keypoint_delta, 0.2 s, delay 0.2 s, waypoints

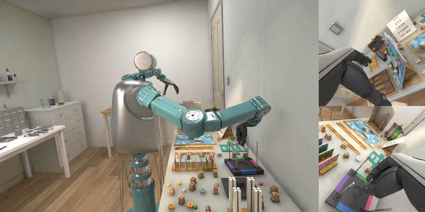R 371 359 862, -9 100 -1, 4 1 100, 10, tips 15 35 124, 21 61 125, 4 59 125. L 89 173 1645, 0 100 0, -100 0 -4, 96, tips 15 12 123, 21 -106 124, 4 -106 125. Base. Camera 507, -1 17 99, 100 8 0

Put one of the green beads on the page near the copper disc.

R526537631498499513504499492t500503499i501499500m500499499 L500500500 B500500500
